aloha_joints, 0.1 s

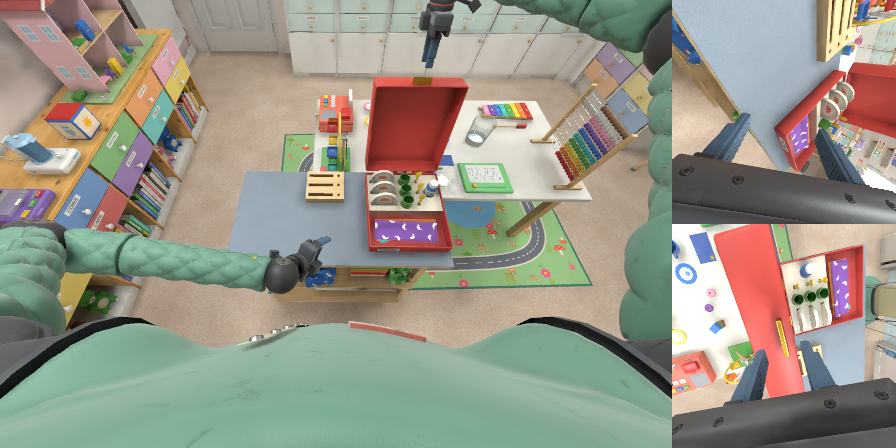R joints 92 36 -97 70 99 -93 -56, 940 -277 1216, -17 0 -98, -98 0 18, 41. L joints 44 48 -105 131 -15 -59 -12, 455 45 897, 60 -43 -67, 55 -39 74, 80. Torso joints 910. Base. Head 0 60. Camera 132 0 1651, 49 0 -87, 0 -100 0
[0.775, 0.831, -1.835, 2.287, -0.260, -1.033, -0.217, 0.73, 1.602, 0.620, -1.687, 1.223, 1.724, -1.625, -0.969, 0.37, 0.910, 0.000, 0.000, 0.000, 0.000, 1.051]

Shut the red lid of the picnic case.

[0.775, 0.831, -1.835, 2.287, -0.259, -1.033, -0.217, 0.73, 1.597, 0.620, -1.687, 1.223, 1.721, -1.621, -0.970, 0.32, 0.910, 0.000, 0.000, 0.000, 0.000, 1.051]
